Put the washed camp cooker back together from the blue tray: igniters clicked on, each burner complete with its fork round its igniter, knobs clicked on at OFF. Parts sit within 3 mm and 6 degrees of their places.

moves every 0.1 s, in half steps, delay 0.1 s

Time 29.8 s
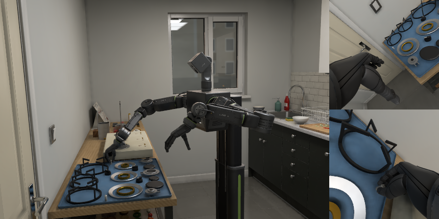C508 R410641701500600500400500491004t513529604i520544606m505548605r491533555l482533549e474560756 L516584560500600500600500509081t513510603i518411604m503410605r489410602l476412586e613557563

Ri499495498m500495498l501501498
Rt500507498i499494498r500500498l501500498
Rr500500498
Ri499496498r500500498l500500498
hold
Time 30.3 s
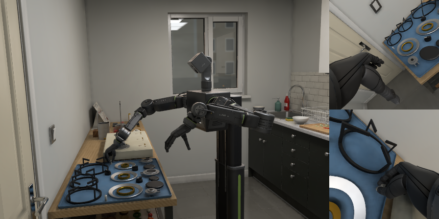C508 R410641701500600500400500491003t513530604i520543606m505548605r492533552l483533546e474560756 L516584560500600500600500509081t513510603i518411604m503410605r489410602l476412586e613557563

Rt501508498r500500498l500500498
R501490501
R501472501r500501498l500501498
R501444507
R501414516500496500500e505448528
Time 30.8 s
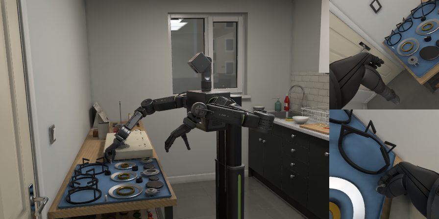C508 R410639701500600500400500491004t513530604i520544605m505548605r492534549l482534544e474559757 L516584560500600500600500509081t513510603i518411604m503410605r489410602l476412586e613557563

R499396537500492500500e515440550
R497390561500490500500i499496499r500501499l500501499
R494402589499488499500
R491416609499486499500
R490434623499486499500
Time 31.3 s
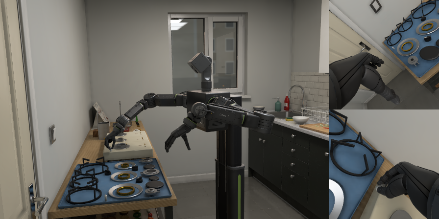C508 R409619711500600500401500485003t513530604i521544606m505548605r492535548l482535543e478549768 L516584560500600500600500509081t513510603i518411604m503410605r489410602l476412586e613557563

R489450633500484500500r500501499e551482573
R490464637500484500500e552486566
R490474640500484500500
R490482640500486500500
R487486640501486501500
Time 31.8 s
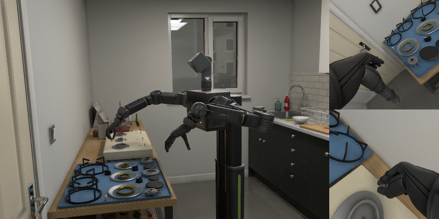C508 R407610738501600499403500475003t513530604i521543606m505548605r492536547l482535542e488545783 L516584560500600500600500509081t513510603i518411604m503410605r489410602l476412586e613556563

R489492630501488501500
R491498617503490500500
R494506592500492500500
R496512565
R498514538501496501500
